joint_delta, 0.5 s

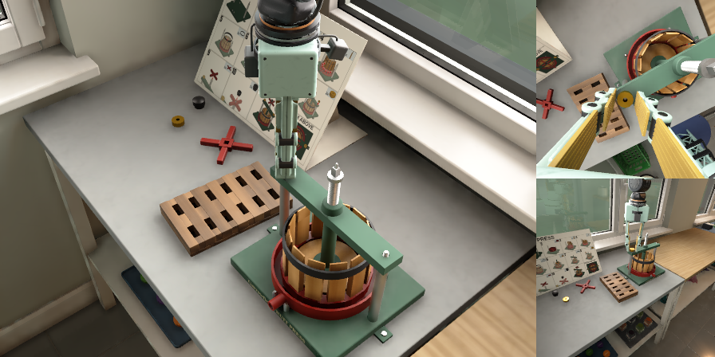R joints -11 38 99 0 43 50, 802 151 221, 0 0 -100, -63 -78 0, 38. Torso joints 158. Base. Camera 319 -409 906, 44 55 -71, 78 -63 -1

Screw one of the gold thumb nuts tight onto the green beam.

R500500500501499035500 B500500500
